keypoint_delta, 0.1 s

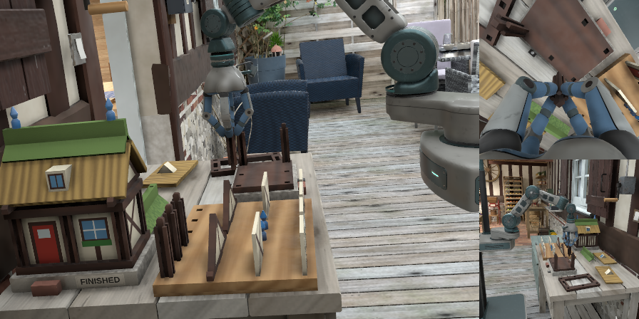R -53 283 1377, 0 100 -1, -7 -1 -100, 15, tips 0 -17 156, 17 0 157, 0 17 156, -17 0 157. Base. Camera 460, -2 25 97, 100 10 0

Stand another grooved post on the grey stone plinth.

R513506534499500487501500516t500512494i480500488m500481489r520500488 B500500500
